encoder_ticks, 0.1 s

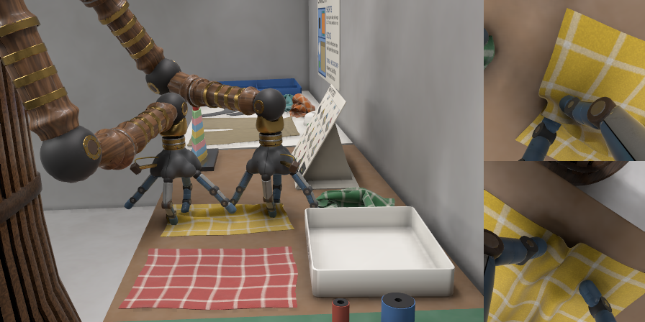R joints 17 16 -90 98 16 -98 -4, 337 159 18, 0 0 -100, 20 98 0, 61, tips 0 -41 178, 146 0 158, 0 40 179, -146 0 157. L joints 53 37 -97 92 36 -87 119, 587 162 19, 0 0 -100, -26 -97 0, 0, tips 0 6 179, 116 0 177, 0 -12 179, -124 0 174. Torso joints 538. Base. Camera 589 -1220 522, -6 97 -26, 100 5 -4
2242,2234,1030,3160,2231,939,2006,61,0,-41,178,146,0,158,0,40,179,-146,0,157,2656,2467,940,3098,2460,1056,3403,0,0,6,179,116,0,177,0,-12,179,-124,0,174,538,0,0,2048

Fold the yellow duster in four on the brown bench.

2244,2233,1028,3159,2231,941,2005,53,0,-37,178,146,0,158,0,35,179,-147,0,156,2655,2466,940,3095,2460,1058,3402,0,0,-20,161,115,0,177,0,22,153,-130,0,170,538,0,0,2048
